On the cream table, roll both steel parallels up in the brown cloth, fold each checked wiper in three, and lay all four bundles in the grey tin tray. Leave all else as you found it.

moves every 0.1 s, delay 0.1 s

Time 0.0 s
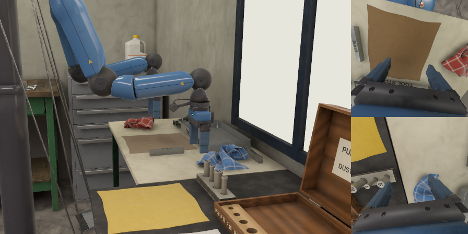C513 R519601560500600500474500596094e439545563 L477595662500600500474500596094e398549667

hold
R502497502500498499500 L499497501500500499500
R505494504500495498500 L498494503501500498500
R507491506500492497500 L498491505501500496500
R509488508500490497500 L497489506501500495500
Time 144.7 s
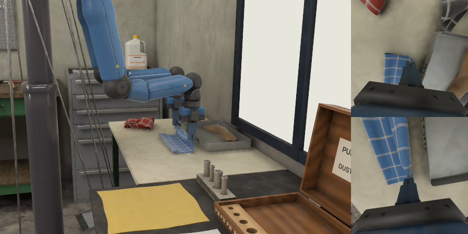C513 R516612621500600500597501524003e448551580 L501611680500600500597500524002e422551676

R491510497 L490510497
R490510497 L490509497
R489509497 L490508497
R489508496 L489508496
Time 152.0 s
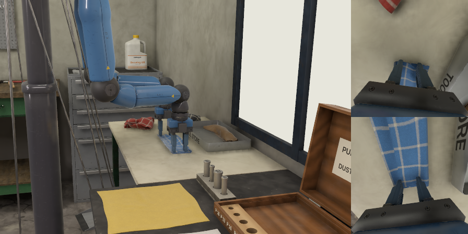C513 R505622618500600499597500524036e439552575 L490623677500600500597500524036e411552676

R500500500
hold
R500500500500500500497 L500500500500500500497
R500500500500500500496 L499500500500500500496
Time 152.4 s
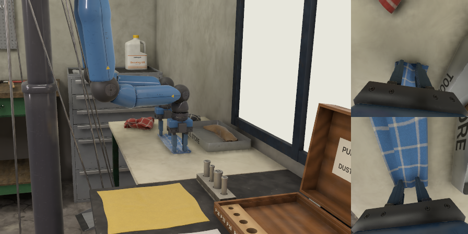C513 R505622618500600499597500524031e439552575 L490623677500600500597500524031e411552676

R500501500 L499501500
L500501500
R500500500500500500496 L500500500500500500496
L500501500
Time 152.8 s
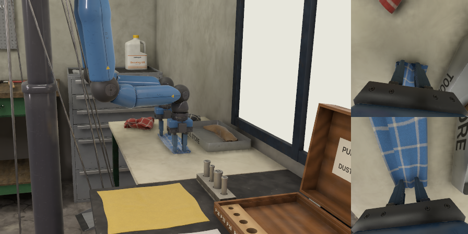C513 R505623618500600499597500524028e439552575 L490623677500600500597500524028e411552676

R500500500500500501496 L500501500500500500496
hold
R500501500500500500496 L500501500500500500495
hold
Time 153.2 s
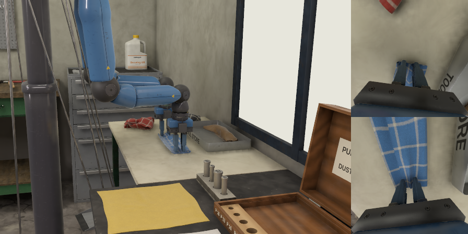C513 R505622618499600499597501524020e439552575 L490623677500600500597500524020e411552676

R500500500500500500496 L500500500500500500496
R500501500
R500501500500500500488 L500501500500500500488
hold
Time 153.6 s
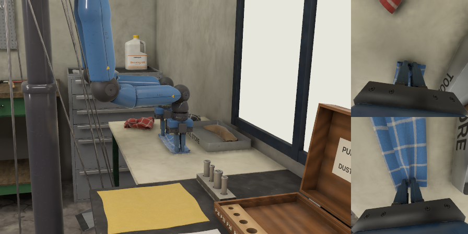C513 R505622618500600499597500524012e439552575 L490622677500600500597500524012e411552676

L500501500
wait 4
L500500500
hold
L500501500
hold
hold
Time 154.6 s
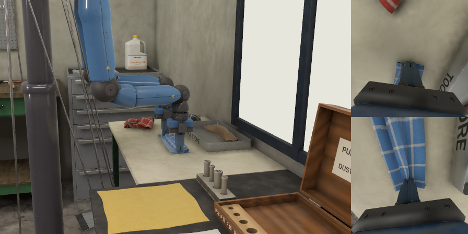C513 R505623618500600499597500524003e439552575 L490622677500600500597500524004e411552676

hold
R500501500500500501500 L500501500500500501500
L500501500500500502500
R499500500500500502500 L500501500500500502500
R499500500500500502510 L499501500500500502510
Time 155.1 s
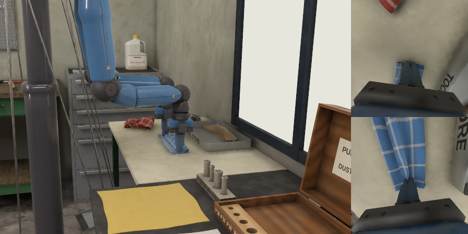C513 R505623618499600499597501524003e439552575 L490623677499600500597501524004e412552676

R500501500499500501506 L499501500500500501505
hold
hold
hold
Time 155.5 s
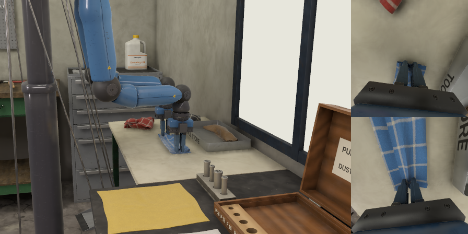C513 R504623618497600498597503524012e440552575 L490623677498600500597502524013e412552676

hold
R500500500500500500505 L499500500500500501505
R499500499 L498501500
R498501499500500500510 L498501499500500500509
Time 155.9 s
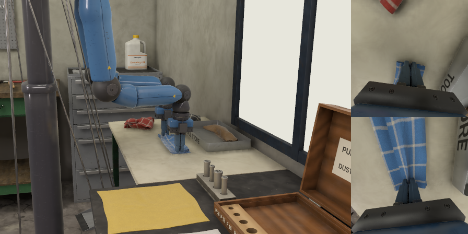C513 R504622618497600498597503524007e440552575 L490622677497600500597503524007e412552676

R497501499 L497501499
R497501499500500500504 L497501499500500500509
R497501499 L497501499
R497501500500500500505 L498501499500500500504
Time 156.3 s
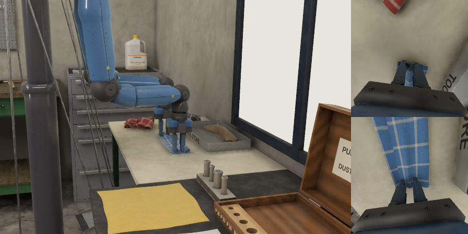C513 R503622617498600499597503524021e439552575 L489623676498600500597502524022e411552676

R497501500 L498501500
R498501499500500501505 L498501500500500501505
R498501499 L497500499
R498501499500500500504 L497501499500500500504
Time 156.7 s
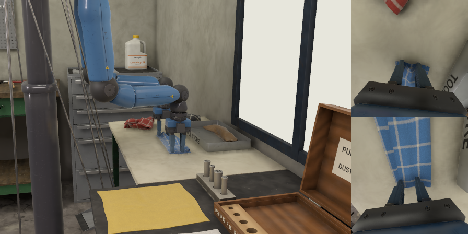C513 R502622617497600499597503524031e438552574 L488622676498600500597502524031e410552676

R497501499 L497501499
R497501499 L497501499
R497501499 L497500499
R497501499 L497500499
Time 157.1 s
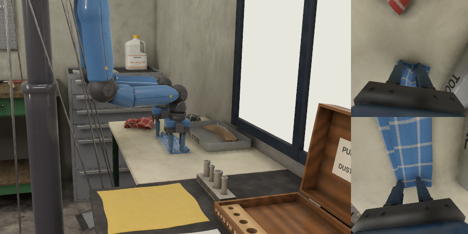C513 R501622617498600499597502524035e437552574 L487622676498600500597502524035e409552676

L499501500
hold
hold
R500499500500499500515 L500498500
R500496500 L500496499
